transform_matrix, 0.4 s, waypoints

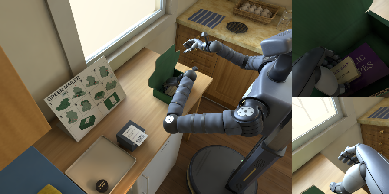R 600 -249 1067, 72 39 -58, 48 -88 0, 60, tips 15 9 125, 21 84 126, 4 84 126, -13 85 122, -27 87 109. L 528 16 928, 0 0 -100, -100 3 0, 51, tips 15 -16 124, 21 -81 126, 4 -81 125, -13 -81 122, -27 -78 109. Base. Camera 114 882 1957, 38 -53 -76, -81 -58 0
right matrix: 0.509 0.475 0.718 0.600 0.273 -0.880 0.389 -0.249 0.817 -0.002 -0.577 1.067; gripper: 0.060; thumb: 0.015 0.009 0.125; index: 0.021 0.084 0.126; middle: 0.004 0.084 0.126; ring: -0.013 0.085 0.122; little: -0.027 0.087 0.109
left matrix: -0.029 -1.000 0.000 0.528 -1.000 0.029 -0.003 0.016 0.003 0.000 -1.000 0.928; gripper: 0.051; thumb: 0.015 -0.016 0.124; index: 0.021 -0.081 0.126; middle: 0.004 -0.081 0.125; ring: -0.013 -0.081 0.122; little: -0.027 -0.078 0.109
base: 0.000 0.000 0.000

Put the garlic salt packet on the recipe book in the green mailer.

right matrix: 0.509 0.475 0.718 0.600 0.273 -0.880 0.389 -0.248 0.816 -0.002 -0.577 1.067; ring: -0.012 0.085 0.122
left matrix: -0.029 -1.000 0.000 0.528 -1.000 0.029 -0.003 0.016 0.003 0.000 -1.000 0.919; gripper: 0.036; thumb: 0.015 -0.023 0.123; index: 0.021 -0.078 0.125; middle: 0.004 -0.079 0.125; ring: -0.013 -0.080 0.122
